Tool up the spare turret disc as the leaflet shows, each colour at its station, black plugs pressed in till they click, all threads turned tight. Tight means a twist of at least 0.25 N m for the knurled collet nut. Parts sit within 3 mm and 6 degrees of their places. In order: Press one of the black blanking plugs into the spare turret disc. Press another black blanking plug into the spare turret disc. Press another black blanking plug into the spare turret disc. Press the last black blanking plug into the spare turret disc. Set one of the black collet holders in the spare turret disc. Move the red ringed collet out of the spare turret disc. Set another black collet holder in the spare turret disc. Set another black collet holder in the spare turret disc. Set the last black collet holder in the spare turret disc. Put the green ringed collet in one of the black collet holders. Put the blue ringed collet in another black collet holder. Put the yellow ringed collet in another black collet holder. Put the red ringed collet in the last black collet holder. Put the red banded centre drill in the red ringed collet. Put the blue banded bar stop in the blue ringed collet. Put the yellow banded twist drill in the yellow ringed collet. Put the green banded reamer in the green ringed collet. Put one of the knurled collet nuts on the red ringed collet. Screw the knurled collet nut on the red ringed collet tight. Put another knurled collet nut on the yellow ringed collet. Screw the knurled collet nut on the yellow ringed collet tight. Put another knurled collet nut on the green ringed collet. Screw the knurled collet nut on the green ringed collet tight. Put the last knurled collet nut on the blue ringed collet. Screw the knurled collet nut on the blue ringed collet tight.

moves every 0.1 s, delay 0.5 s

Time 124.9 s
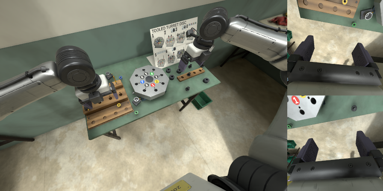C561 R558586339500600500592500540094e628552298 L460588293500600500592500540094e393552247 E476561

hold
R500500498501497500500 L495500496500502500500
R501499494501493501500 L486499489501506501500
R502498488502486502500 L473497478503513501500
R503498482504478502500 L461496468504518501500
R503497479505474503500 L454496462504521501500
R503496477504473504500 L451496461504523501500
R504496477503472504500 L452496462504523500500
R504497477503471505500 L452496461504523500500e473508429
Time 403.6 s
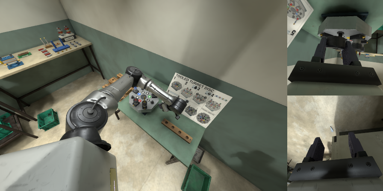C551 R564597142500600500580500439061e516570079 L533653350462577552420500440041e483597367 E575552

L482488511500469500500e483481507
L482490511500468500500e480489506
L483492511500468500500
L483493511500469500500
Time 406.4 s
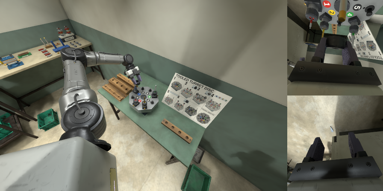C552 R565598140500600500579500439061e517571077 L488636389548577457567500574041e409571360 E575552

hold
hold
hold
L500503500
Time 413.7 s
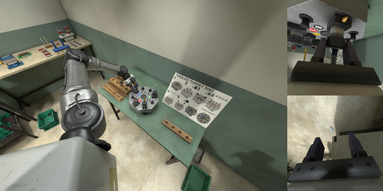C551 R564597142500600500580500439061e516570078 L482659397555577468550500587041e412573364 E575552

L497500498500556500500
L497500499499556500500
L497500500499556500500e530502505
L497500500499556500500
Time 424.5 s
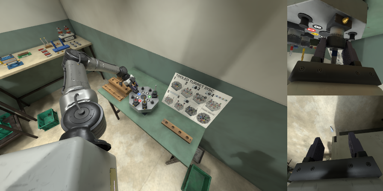C551 R564596142500600500580500439061e516570078 L482659397559577475539500592041e410573362 E575552

L498500498500553499500
L498500498500556500500
L497500499500556500500
L497500499500556499500
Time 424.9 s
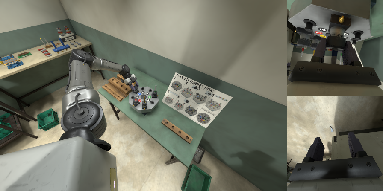C551 R564596142500600500580500439061e516570078 L481659396544577454572500569041e419575367 E575552

L497500500499556499500e529501504
L497500501499556500500
L497500501499555500500
L498500502499556500500
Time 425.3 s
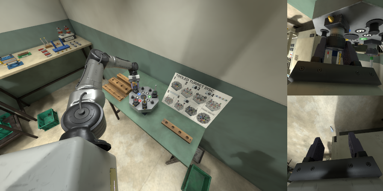C551 R564596142500600500580500439061e516570078 L480659395497577436600501496041e438578373 E575552

L498500502499556500500
L499500503499556500500
L499500503499555500500
L500500503499555500500
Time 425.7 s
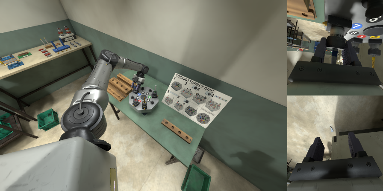C552 R565598140500600500579500439061e517571077 L481661395450577459564501423041e450580372 E575552

L501501502499555500500
L501500502499554500500
L502500502499551500500e464497491
L502500501499541501500
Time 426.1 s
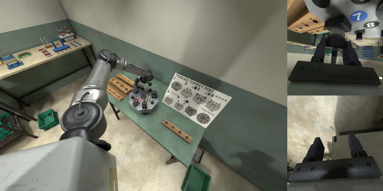C552 R565598140500600500579500439061e517571077 L481661396436576510486501401041e446579372 E575552

L502500500499529501512
L501500500499518501500
hold
L500500499499494501500
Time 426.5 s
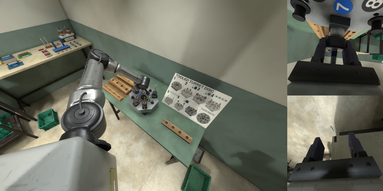C552 R565598140500600500579500439061e517572077 L481661397463576553419501441041e432578370 E575552

L499500499499482501500
L499500500500469500500
L498500499500459500500
L498500498500452500500
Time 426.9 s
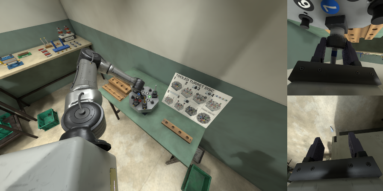C551 R564596142500600500580500439061e516570078 L480659399479576561406500467043e424575369 E575552

L498499497500448500500
L499499496500446500500e529502506
L500500496500445500500e524500504
L501500496500445500500e519501502
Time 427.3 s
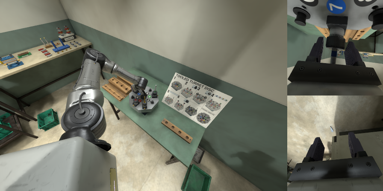C551 R564596142500600500580500439061e516570079 L479660399455577546428500430053e433577372 E575552

L500500496499445500500
L500500496499445500500
L502500497500445500500
L503500498500445500500
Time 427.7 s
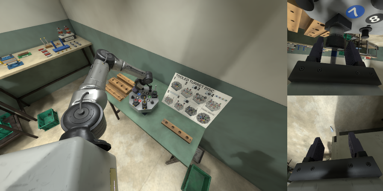C552 R565598140500600500579500439061e517571077 L481661396436577500500500400053e447579372 E575552

L503500498500445499500
L503500499500446499500
L503500499500445500500
L503500500500445500500e459492490
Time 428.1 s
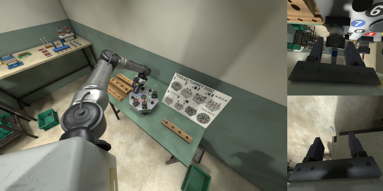C552 R565598140500600500579500439061e517571077 L481661394457577452574500433053e449581372 E575552

L503500500500445500500
L503500500500448499500e453491484
L502500501500452499500
L502500501500462499500
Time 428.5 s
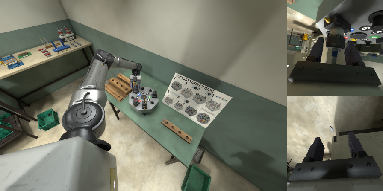C552 R565598140500600500579500439061e517571077 L483661394506577436600500509053e438579371 E575552

L501499500500472500460
L501499500500483500460
L500500500501494500460
L500500499500507499500
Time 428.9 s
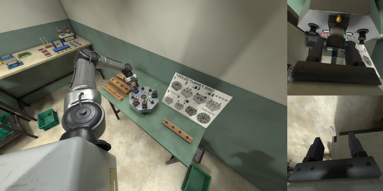C551 R564596142500600500580500439061e516570079 L482659396549577459564500577053e417573366 E575552

L500500499500517500500
L500500498500529500500
L499501498500539500500
L498501498500547500460
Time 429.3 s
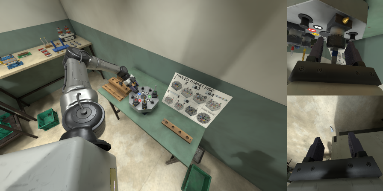C551 R564596142500600500580500439061e516570079 L482659397559577475540500592053e411571363 E575552

L497501498500553500490
L497501498500556500490
L497501499500556500490
L497501499500555499500e534504507
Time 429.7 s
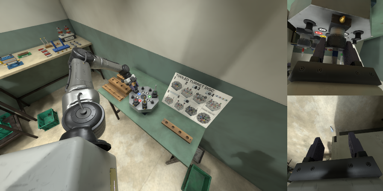C551 R564596142500600500580500439061e516570079 L481659396544576453573500569041e420574367 E575552

L497501500500555499500
L497501501500557500500
L497501501500557500500
L498501502499556500500
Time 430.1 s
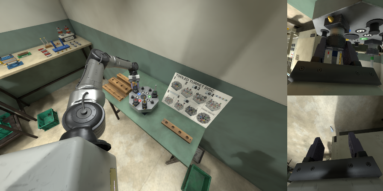C551 R564596142500600500580500439061e516570079 L480659396496577436600500494041e439578373 E575552

L498501502499555500500
L499501502499553499500
L500501502499548499500
L500501501499538500500
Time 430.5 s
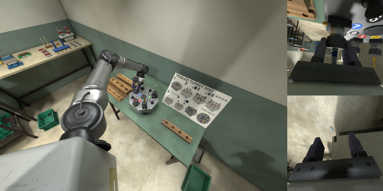C552 R565598140500600500579500439061e517571077 L481661395449577461562501422041e449580372 E575552

L501501501499529500500
L501501500499521500500
L501501500499516500500
L501501500499514500500
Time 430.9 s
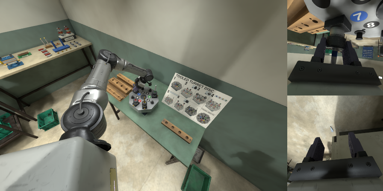C552 R565598140500600500579500439061e517571077 L480661396436576508489501401041e446580372 E575552

L501501500499514500500
L501501500499514500500
L501501500499514500500
L501501499499514500500
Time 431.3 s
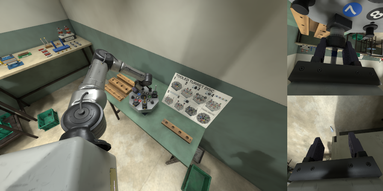C552 R565598140500600500579500439061e517571077 L481661397442576529456500410041e442579372 E575552

L501501499499513500500
L501501499499509500500
hold
hold
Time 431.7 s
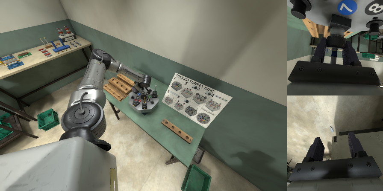C552 R565598140500600500579500439061e517571077 L481661397449576540439500421041e438578371 E575552

L501500499499507500500
L501500499499513500500
L501500499499515500500
L500500500499515500500
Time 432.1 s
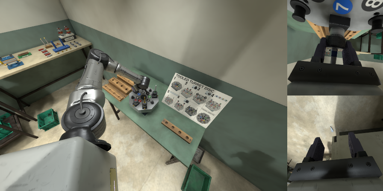C552 R565598140500600500579500439061e517571077 L481661397454576546430500429041e436578371 E575552

L500500500500513500500
L500500500500510500500
L500500500500506500500
hold
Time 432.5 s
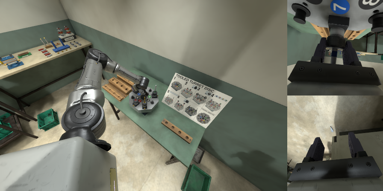C552 R565598140500600500579500439061e517571077 L481661397461577551421500439042e434577370 E575552

hold
L500500500500504500500
L500500500500509500500
L500500500500511500500
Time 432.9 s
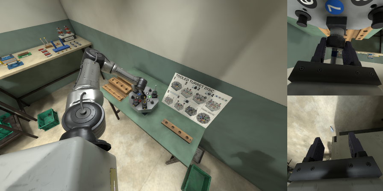C552 R565598140500600500579500439061e517571077 L482661397468577556413500451041e431577369 E575552

L500500501500510500500
L500500501500507500500
hold
L500500500500503500500
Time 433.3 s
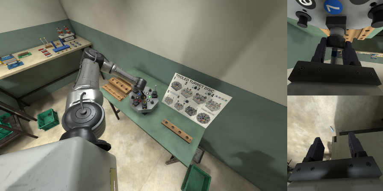C552 R565598140500600500579500439061e517571077 L482661397472577558410500456040e429576369 E575552

hold
L500500500500503500513
hold
hold
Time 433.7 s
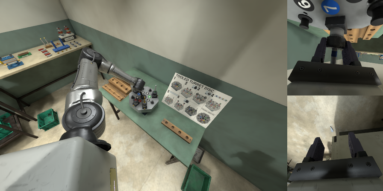C552 R565598140500600500579500439061e517571077 L482661397477577560407500463040e428576369 E575552

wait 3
L500499500
L500494500500499500500
L499486501499497500517
L497476508497498499500
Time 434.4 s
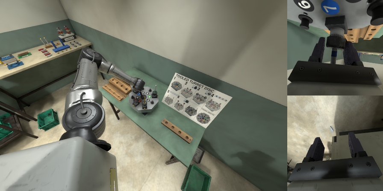C552 R565598140500600500579500439061e517571077 L482661397478577560406500465053e427576368 E575552

L493469516495499498500
L489465526492500497500e471495488
L486465533490500496500e472498487
L484466536489500495500e478498488
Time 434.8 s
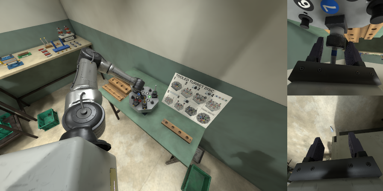C552 R565598140500600500579500439061e517571077 L482659397477577560407500464053e426575368 E575552

L484467537488500495500e487500493
L484470536489500496500
L486475533491500496500
L490485524493500497500
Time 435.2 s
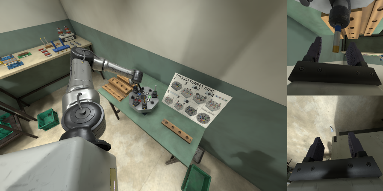C552 R565598140500600500579500439061e517571077 L478646406479583552407500463070e415573363 E575552

L494494514496500498500
L497499506
hold
hold
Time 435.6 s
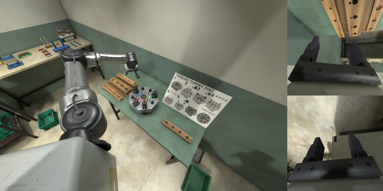C551 R564597142500600500580500439061e516570078 L469631423485592537407500463070e409571362 E575552

hold
hold
hold
hold
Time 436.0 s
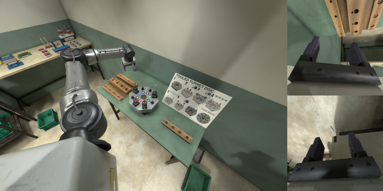C552 R565598140500600500579500439061e517571077 L469629427488594532407500463070e412573362 E575552

hold
hold
hold
hold
